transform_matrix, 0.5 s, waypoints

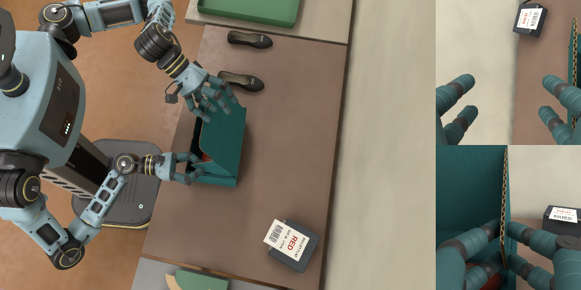R 490 -99 147, 100 1 -4, 1 -100 0, 0, tips 19 -9 132, 19 5 126, -19 5 125, -19 -10 128. L 546 -1 364, 69 -42 -59, -64 3 -77, 66, tips 19 41 131, 19 -41 131, -19 -41 131, -19 41 131. Base. Camera 610 -378 1158, -7 33 -94, 100 9 -4
right matrix: 0.045 0.011 0.999 0.490 -0.001 -1.000 0.012 -0.099 0.999 -0.002 -0.045 0.147; gripper: 0.000; thumb: 0.019 -0.009 0.132; index: 0.019 0.005 0.126; middle: -0.019 0.005 0.125; ring: -0.019 -0.010 0.128
left matrix: -0.342 -0.637 0.691 0.546 -0.905 0.027 -0.424 -0.001 0.251 -0.771 -0.586 0.364; gripper: 0.066; thumb: 0.019 0.041 0.131; index: 0.019 -0.041 0.131; middle: -0.019 -0.041 0.131; ring: -0.019 0.041 0.131
base: 0.000 0.000 0.000

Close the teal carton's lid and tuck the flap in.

right matrix: 0.042 0.010 0.999 0.490 -0.006 -1.000 0.011 -0.099 0.999 -0.007 -0.042 0.146; thumb: 0.018 0.003 0.127; index: 0.019 -0.003 0.122; middle: -0.019 -0.005 0.120; ring: -0.019 -0.004 0.126
left matrix: -0.357 -0.642 0.678 0.543 -0.902 0.049 -0.428 -0.008 0.241 -0.765 -0.597 0.362; index: 0.019 -0.042 0.131
